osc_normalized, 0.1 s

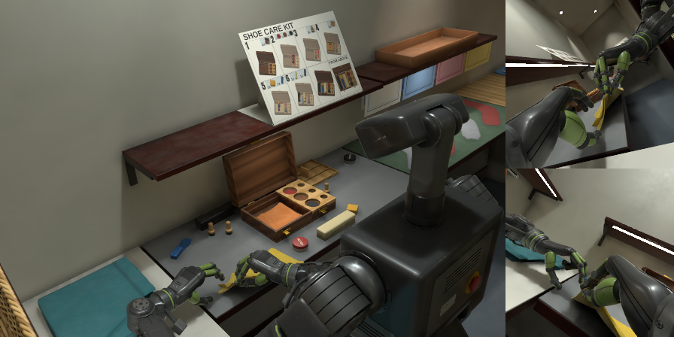R 430 140 78, 63 37 -68, 68 15 72, 0, tips 14 37 125, 25 45 124, 7 49 126, -10 43 56, -22 42 51. L 480 193 47, 6 -70 -71, -16 69 -70, 47, tips 15 -16 124, 24 -79 125, 6 -78 125, -10 -40 66, -21 -39 59. Base. Camera -331 658 913, 69 -54 -48, -64 -77 -6

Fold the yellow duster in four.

[0.000, 0.000, 0.000, 0.000, 0.000, 0.000, 1.00, 0.000, 0.000, 0.000, 0.000, 0.000, 0.000, 0.000, 0.000, 0.000, 0.000, 0.000, 0.000, 0.000, 0.000, 0.000, -0.004, -0.013, -0.005, -0.012, 0.082, -0.027, 0.09, 0.000, 0.029, 0.002, 0.000, -0.012, 0.000, 0.000, -0.014, 0.006, -0.001, 0.000, 0.011, 0.002, 0.000, 0.011, 0.000, 0.000, 0.000]
